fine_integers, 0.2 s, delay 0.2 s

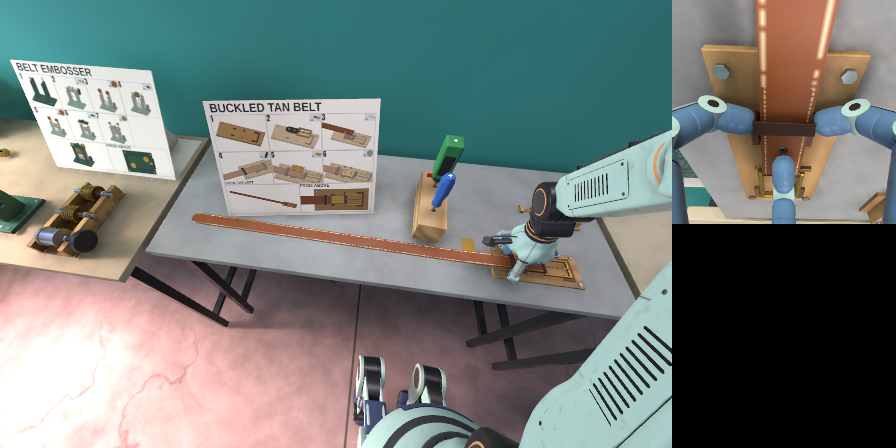R 379 -198 11, 0 -24 -97, 89 -45 12, 41, tips 0 -31 133, 26 16 133, -21 12 130. Base. Head 9 57. Camera 48 220 607, 53 8 -84, 15 -99 0
37854,-19828,1106,24986,15197,-1822,4122,0,-3094,13310,2593,1645,13287,-2105,1191,12991,0,0,0,1484,9997

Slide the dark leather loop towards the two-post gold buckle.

37865,-19825,1749,24986,15196,-1822,5299,0,-3963,14180,3221,1967,13819,-2710,1599,13391,5,0,0,1482,9997
